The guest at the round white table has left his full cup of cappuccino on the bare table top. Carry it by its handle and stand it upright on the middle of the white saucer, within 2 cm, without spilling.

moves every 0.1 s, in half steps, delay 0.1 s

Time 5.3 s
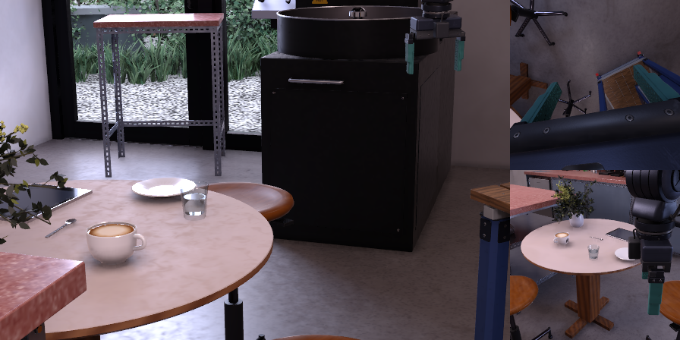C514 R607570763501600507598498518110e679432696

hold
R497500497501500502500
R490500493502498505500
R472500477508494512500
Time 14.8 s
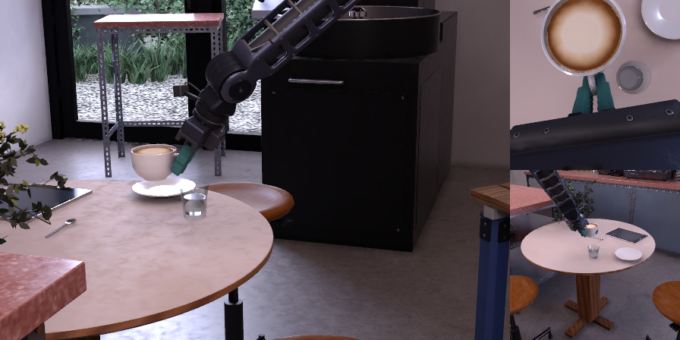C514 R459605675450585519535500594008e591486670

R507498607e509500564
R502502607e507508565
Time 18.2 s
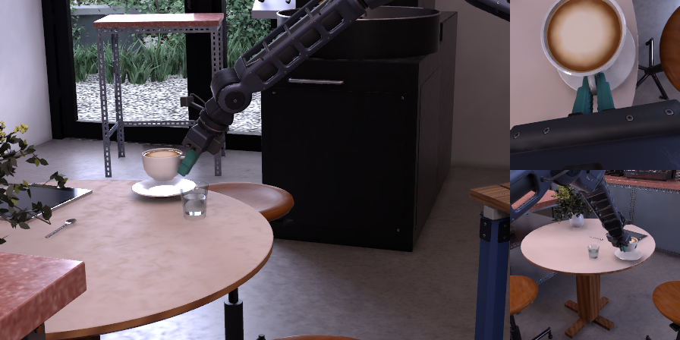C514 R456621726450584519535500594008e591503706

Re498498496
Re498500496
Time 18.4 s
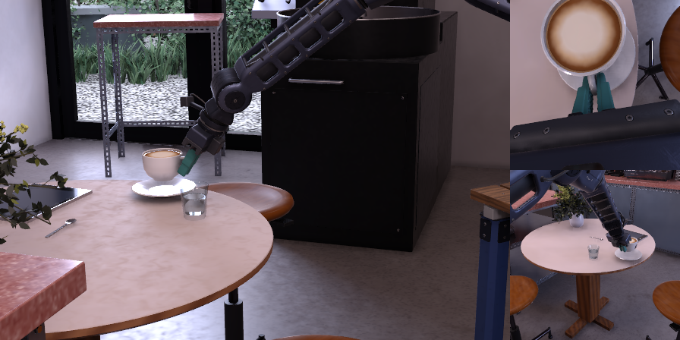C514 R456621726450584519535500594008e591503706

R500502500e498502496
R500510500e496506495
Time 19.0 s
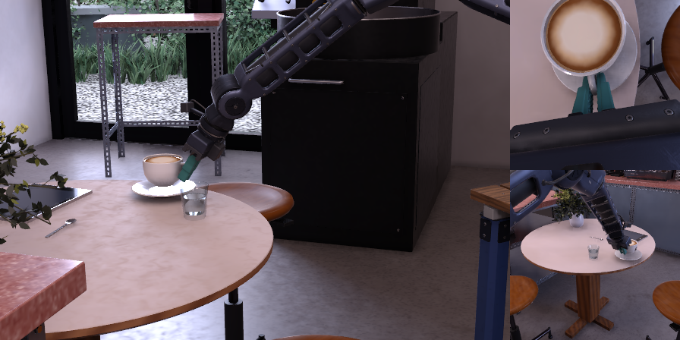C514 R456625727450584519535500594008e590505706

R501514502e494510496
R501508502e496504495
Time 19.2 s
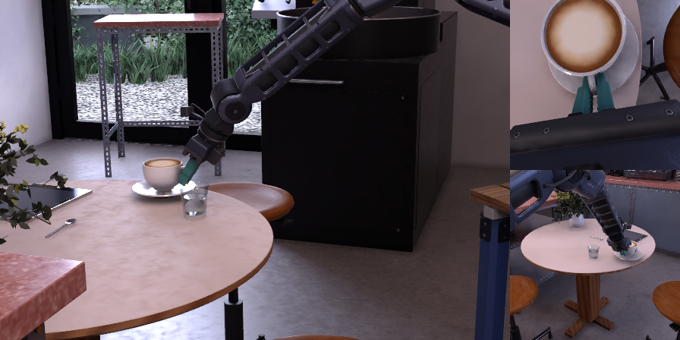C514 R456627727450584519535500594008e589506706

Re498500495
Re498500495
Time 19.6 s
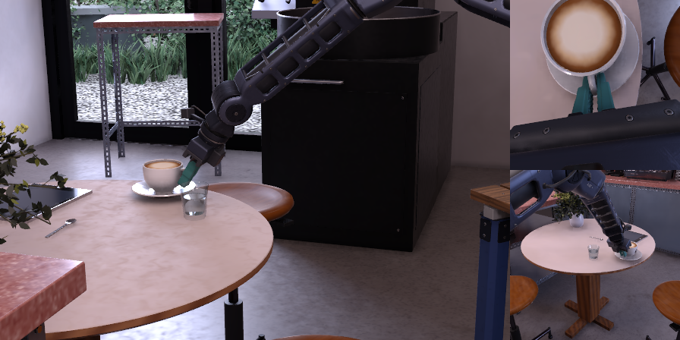C514 R456627727449584519535500594008e589507705

Re499502498
R500500500500500500500e498502496
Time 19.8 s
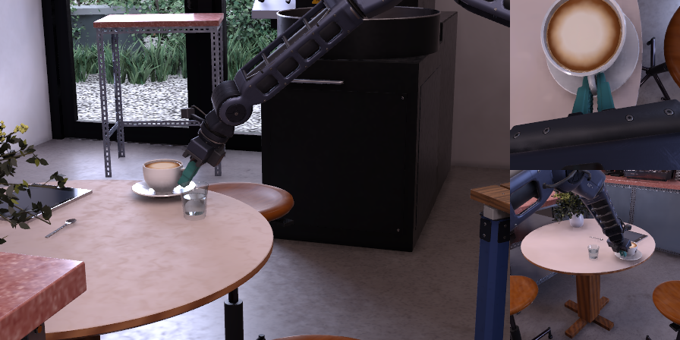C514 R456627727449584519535500594008e589507706

Re498502496
R500498500501500502500
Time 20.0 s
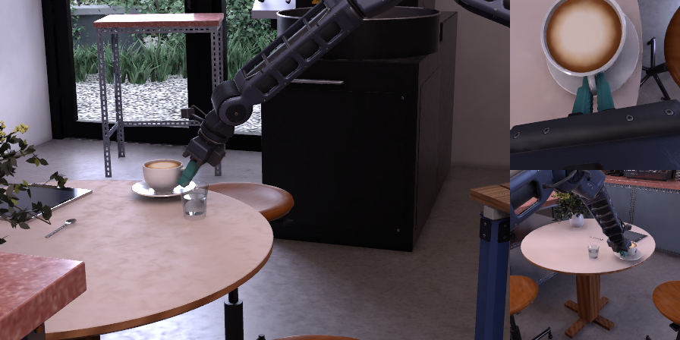C514 R456627727449584519535500594008e589507706

hold
hold
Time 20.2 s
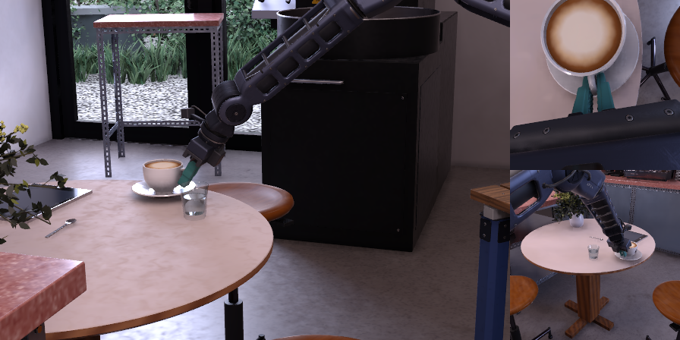C514 R456627727449584519535500594008e589507705

hold
hold
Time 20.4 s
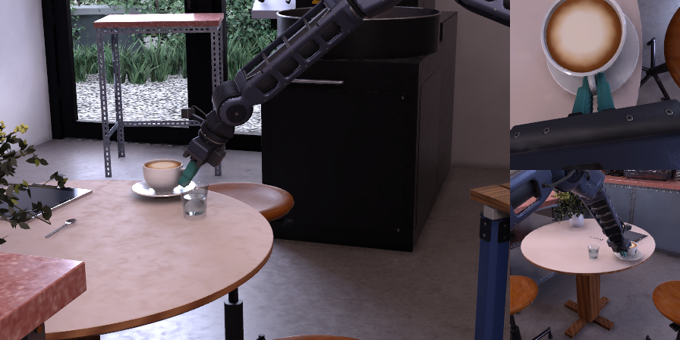C514 R456627727449584519535500594008e589507705

hold
R500500500500500500525
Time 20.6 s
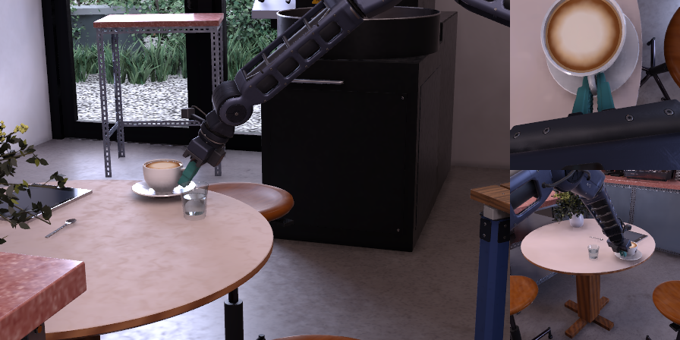C514 R456627727449584519535500594008e589507705

hold
hold
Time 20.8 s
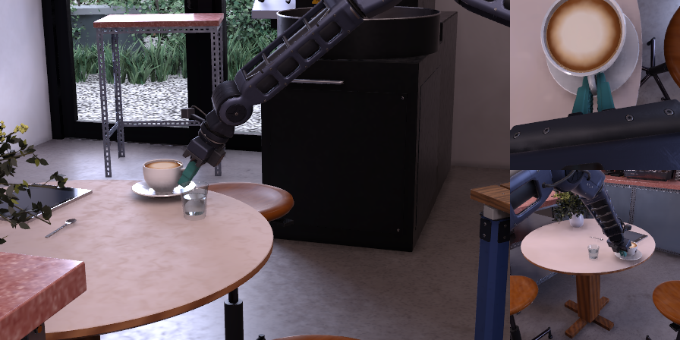C514 R456627727449584519535500594008e589507705

hold
hold
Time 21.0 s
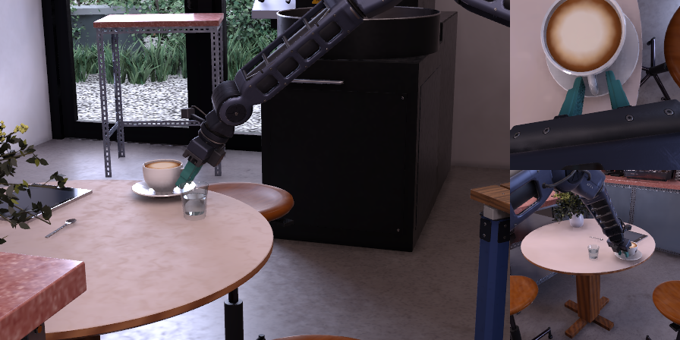C514 R456628727449584519535500594033e589507705

hold
R504496498500500500511
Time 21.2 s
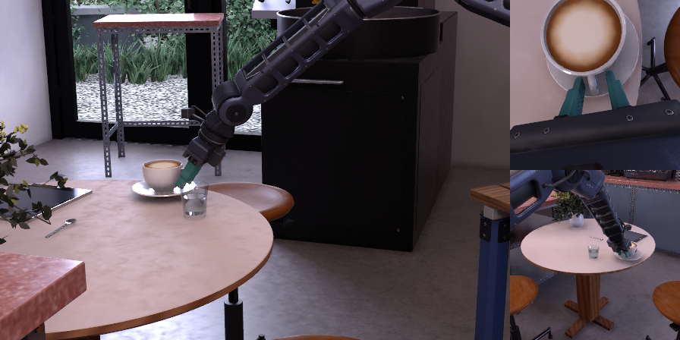C514 R456628727449584519535500594033e589507705

R507492497499500498500
R520480491499500498517
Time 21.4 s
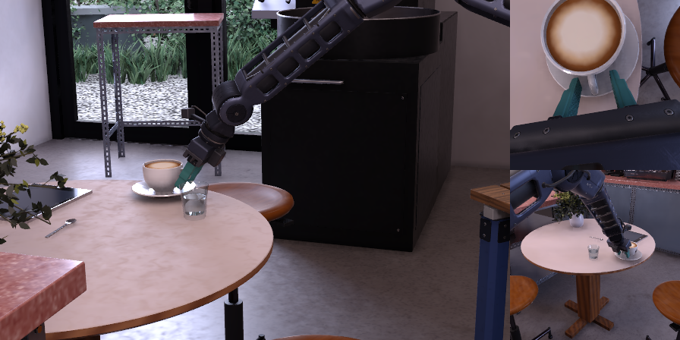C514 R456627727449584519535500594044e589506705

R535464486
R553446481497498499527
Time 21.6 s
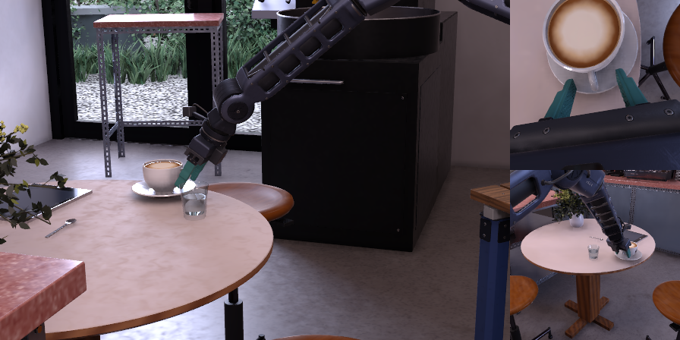C514 R458626726449584519535500594061e589505705

R561432479495498498500
R564430477494498496529
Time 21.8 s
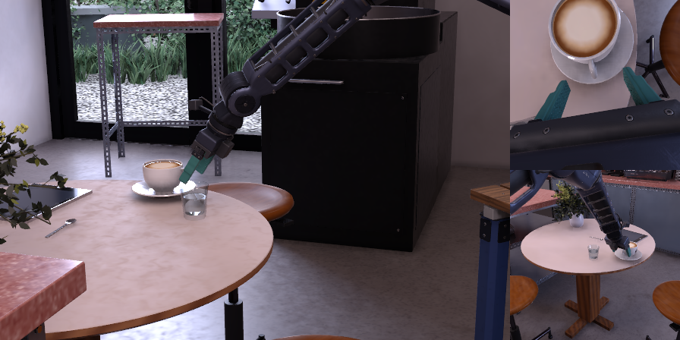C514 R464619724449584518534501594088e594495705

R563430478494496496500
R552442479494496496500
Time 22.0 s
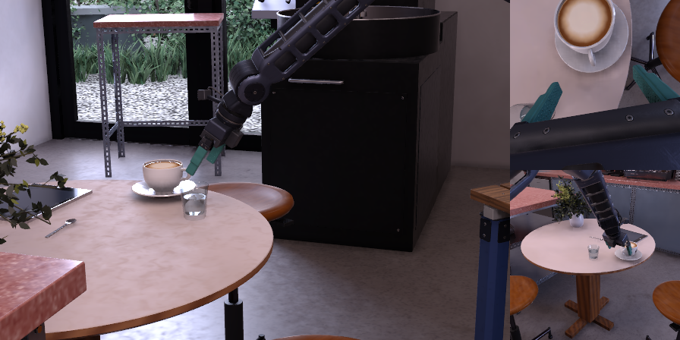C514 R468615723450585516534502594110e597492705

R537458485494496496500
R520478491
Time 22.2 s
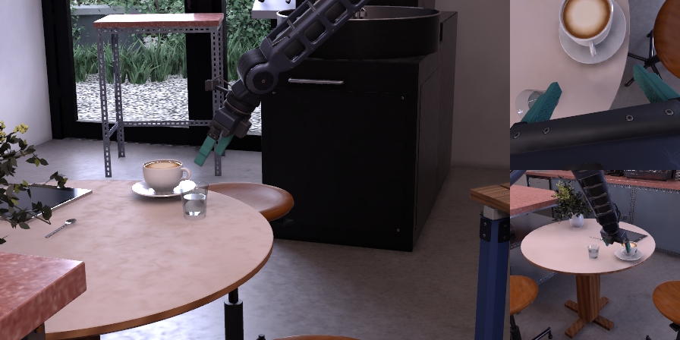C514 R472610721450586514532503595110e601486707

hold
hold
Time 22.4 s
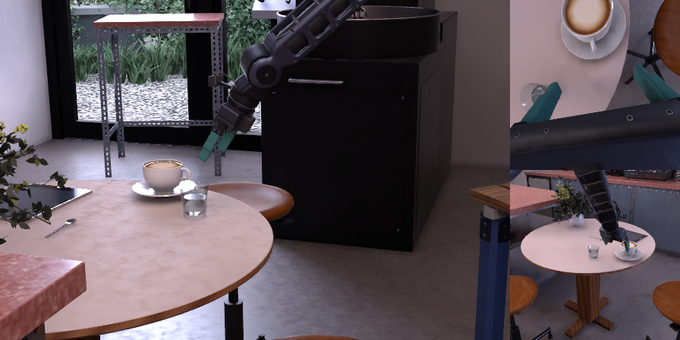C514 R474608720451586513532504595110e604484708

hold
R500498500
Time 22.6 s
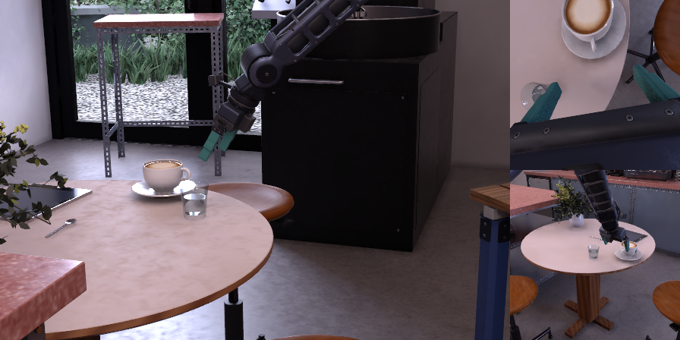C514 R474608720451586513532504595110e604483709

hold
hold
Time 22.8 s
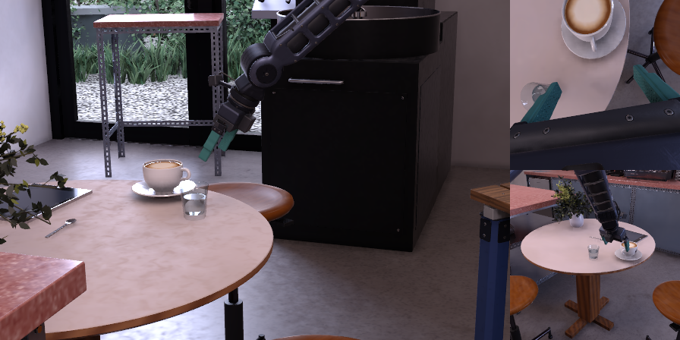C514 R474608720451586513532504595110e604483709

hold
hold
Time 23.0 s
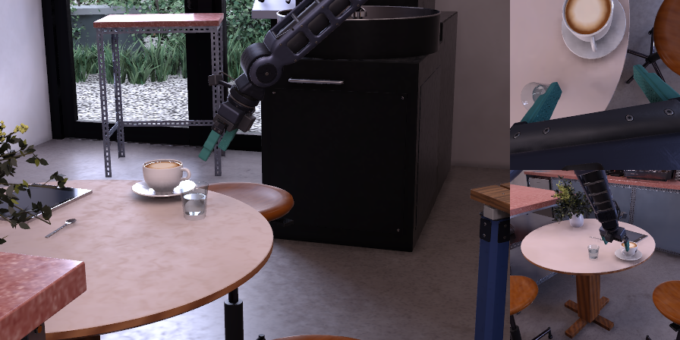C514 R474608720451586513532504595110e604483709

hold
hold
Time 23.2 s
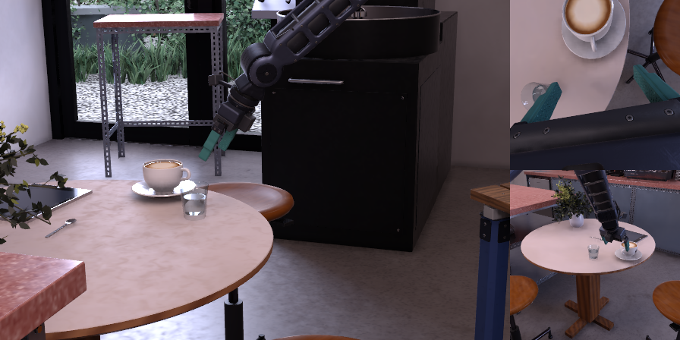C514 R474608720451586513532504595110e604483709

hold
hold
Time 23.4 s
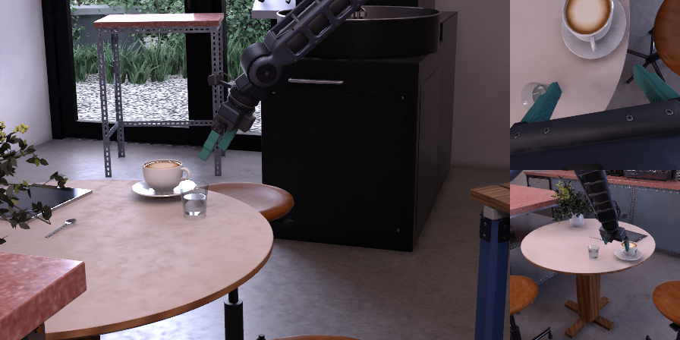C514 R474608720451586513532504595110e604483709

hold
hold
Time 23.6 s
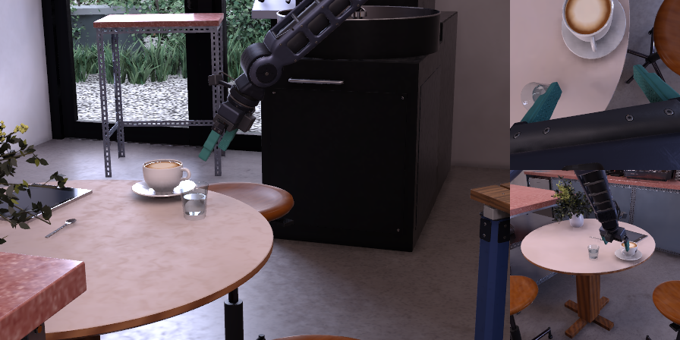C514 R474608720451586513532504595110e604483709

hold
hold
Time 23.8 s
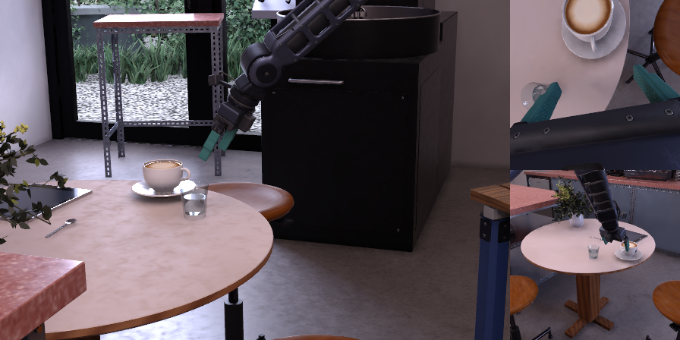C514 R474608720451586513532504595110e604483709

hold
hold
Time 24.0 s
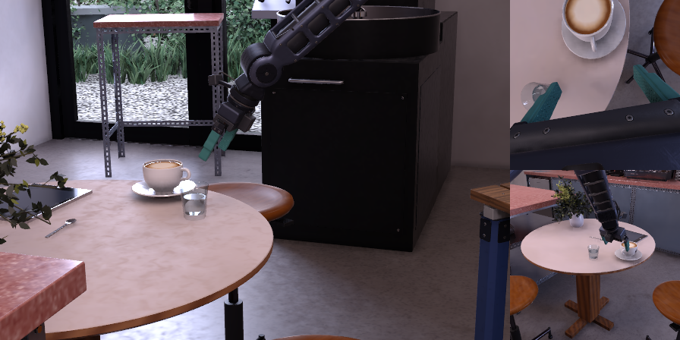C514 R474608720451586513532504595110e604483709

done
